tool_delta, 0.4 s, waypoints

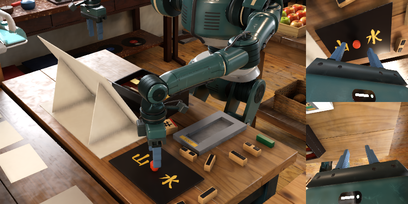R -248 574 1517, 0 100 0, -71 0 71, 48. L -10 681 860, 0 100 0, 16 0 -99, 66. Base. Camera 745, -1 51 86, 100 2 0

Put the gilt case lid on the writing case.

R500500500 L499499539500500500500 B500500500
